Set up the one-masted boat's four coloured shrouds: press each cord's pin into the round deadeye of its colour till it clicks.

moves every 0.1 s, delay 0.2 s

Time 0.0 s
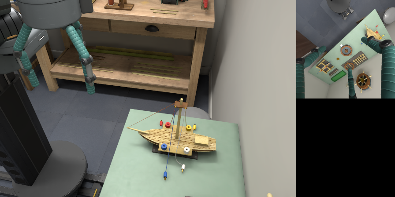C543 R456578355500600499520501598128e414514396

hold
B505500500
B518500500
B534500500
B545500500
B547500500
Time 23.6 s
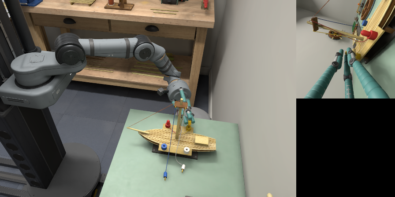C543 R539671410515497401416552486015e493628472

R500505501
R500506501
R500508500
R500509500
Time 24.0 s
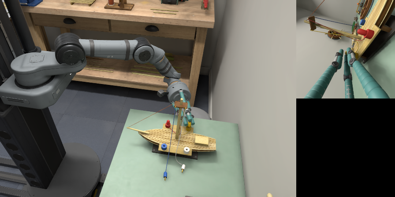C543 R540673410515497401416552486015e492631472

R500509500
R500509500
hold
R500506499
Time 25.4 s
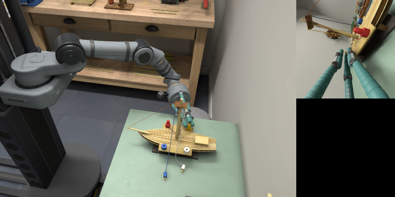C543 R540676410515498401416552486015e492633472

R500499500500500500500
hold
R499499505
R497496515
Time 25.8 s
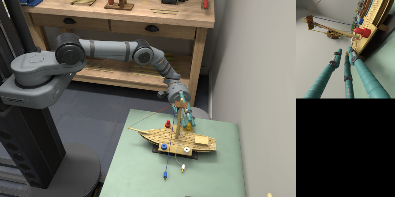C543 R540675410515497401416552486026e492633472

R493492520502503498500
R486489517507507493500
R482487511510511490500
R481486508511512490500
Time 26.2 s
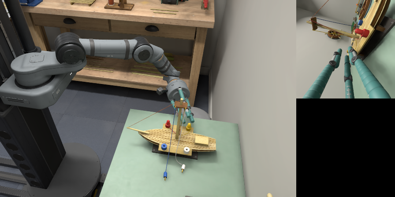C543 R538673416513499401416553488026e491631476

R481486509511512490500
R481486510510512490500
R480486510510512490500
R481487510511512490500
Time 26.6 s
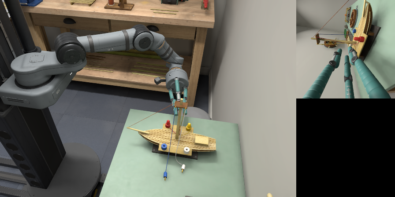C543 R530667420498514401425566511026e491617478

R481487510511512490500
R481487510511513490500
R482487510511513490500
R482486510510512490500
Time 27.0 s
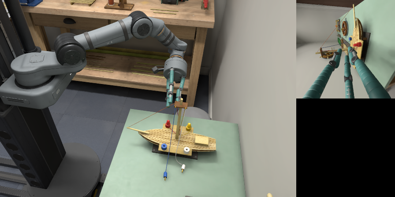C543 R523662425486529405438572531026e490603477

R482487508510512490500
R483488507510512490500
R484488501510513490500
R485489495510513490500
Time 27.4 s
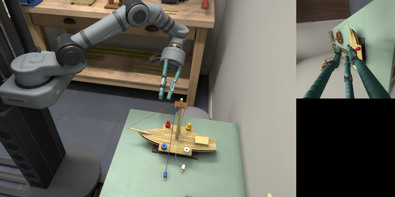C543 R515656429476547415457574553026e486588473

R487490489510513490500
R489491485510513490500
R489491483510513490500
R489491483509513490500
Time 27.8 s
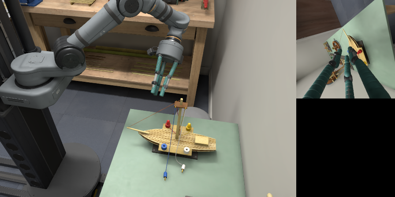C543 R508651429470563429481569570026e481575463

R489491483509512490503e481479465
R490490483509512490500e479481465
R490490482510513490500e478481468
R490491483510513490500
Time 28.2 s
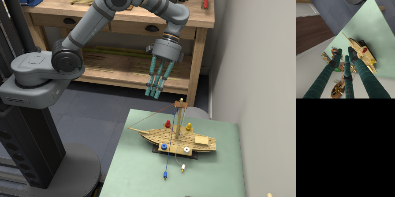C543 R503647421470579447509558581027e473564449

R490491483510513490500
R490491483509513490500
R491491482509513491500
R492492481508513491500
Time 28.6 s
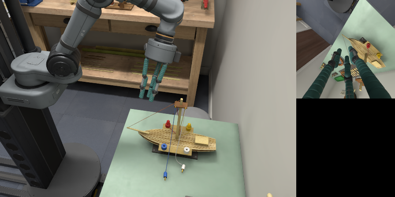C543 R498642413475590465533542584029e462556435

R494495478506514492500
R497499474504514494500
R502504469501515497500
R505509464498517499500
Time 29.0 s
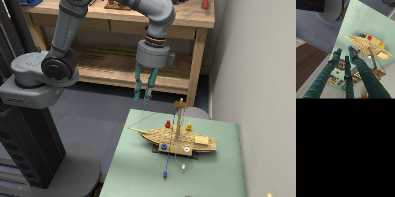C543 R495639406482596479553528581029e451551425

R507511461497518500500
R508512460496518501500
R509513460495518501500
R509513461495518500500
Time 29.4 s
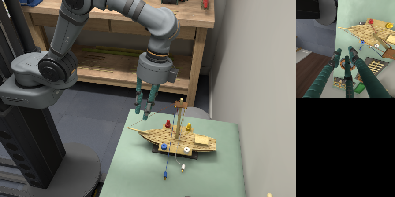C543 R496642389481597484574525562029e455555416

R509515465496518499500
R509518470497517498500
R511522478499517496500
R513526486500516493500
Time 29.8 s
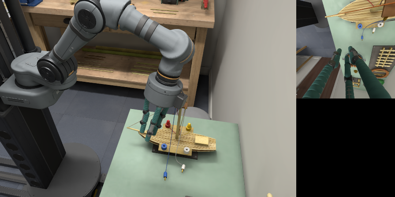C543 R499648372475596485588529538029e465564406

R514528492501516491500
R514530495502516490500
R515531497502515490500
R515531497502515490500
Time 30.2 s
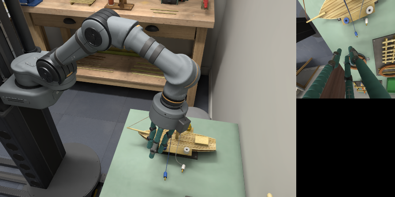C543 R504660365480598491597521513029e469571398

R515531498502516489500
R515531497502516489500
R512524499502512492500
R506511500501506495500
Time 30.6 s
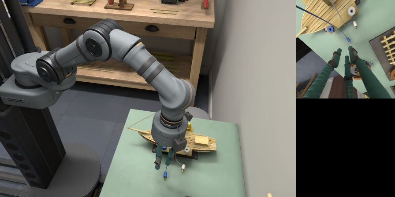C543 R510673363492600498599507490029e470576393

hold
hold
hold
hold
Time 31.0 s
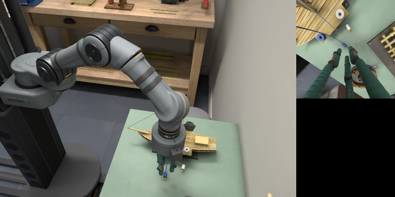C543 R513680362500600500598500478029e470577390

hold
hold
R501512505
R501524509500500501500
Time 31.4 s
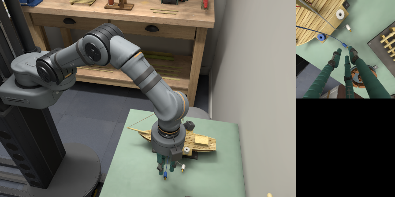C543 R513680362500600500598500479029e470577391

R501527508
R501522505499501500500
R500516503499502499500
R500512503500504500497
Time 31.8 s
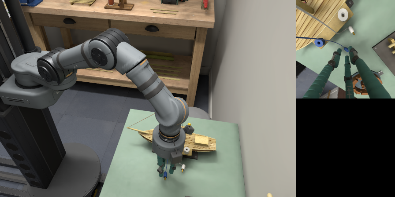C543 R514689365499600500598501478029e473581391

R501508502500509500500
R501504501500514500497
R501502500500516500500
R501501500500517500497
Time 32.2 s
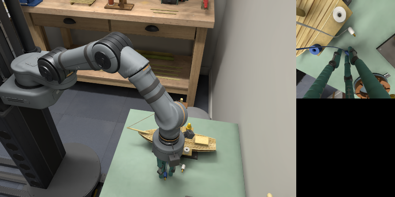C543 R514694366500600500596500471026e475584391

R502501501500517500500
R502501501499516500500
R501500500499510500500
R500500500
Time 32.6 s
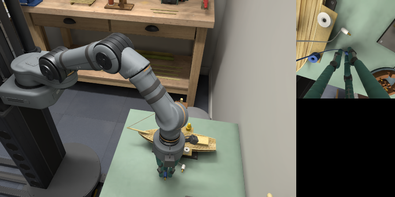C543 R515694367500600500584500445022e476584392

hold
R500500500500499500486
hold
hold
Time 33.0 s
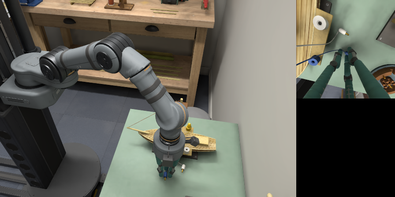C543 R515695367500600499580500440022e476584392

hold
hold
hold
hold
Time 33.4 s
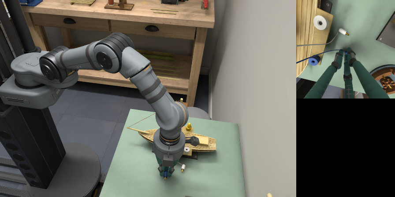C543 R515694367500600499581500441015e476584392

hold
R500489499507503496500
R499479498514506493500
R498477497516507491500
R498480499516507491500
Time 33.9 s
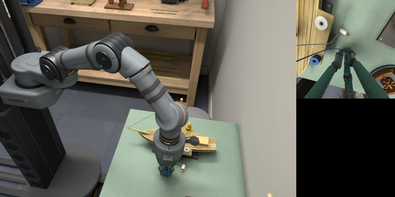C543 R515694367500600501580500440015e475583391

R498483502517507491500
R498486502517507491500
R497487501516507491500
R497487501516506491500
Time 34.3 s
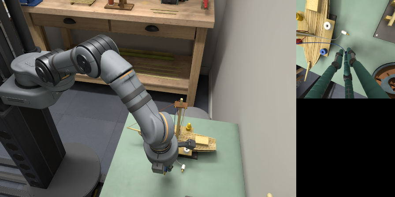C543 R514684367516595525573505432015e466581381

R497487502516506491500
R497487501516507492500
R497487501516507492500
R497487502516506491500
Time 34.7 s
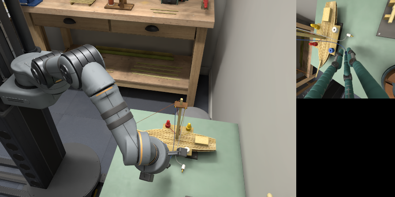C543 R513679367530586542568512428015e458582371

R497487502516506491500
R497488503516507492500
R498491505516507492500
R499493508515506492500
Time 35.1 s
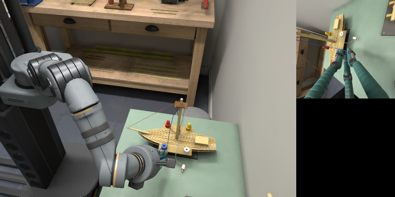C543 R512673368545569557563520425015e451586362

R500495512515506491500
R501498514516507491500
R501499515516507492500
R501500516515506492500
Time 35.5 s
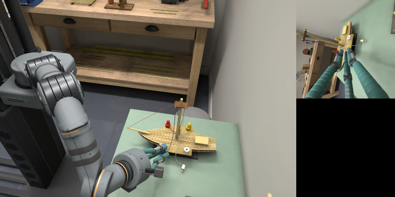C543 R511669372561545566558531425015e447592356

R501500516515506492500
R501500515515506492500
R501499515515506492500
R502499514515506492500
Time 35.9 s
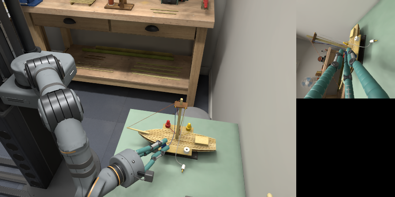C543 R512669379572520567555541428015e446601353

R501500509509504495500
hold
hold
R500500501500499500500
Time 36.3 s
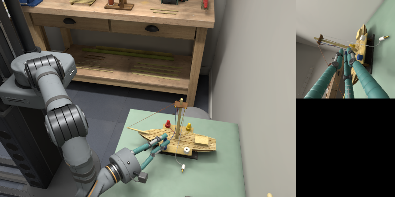C543 R512669384578500563555549432015e448612351

hold
R500500500
hold
hold
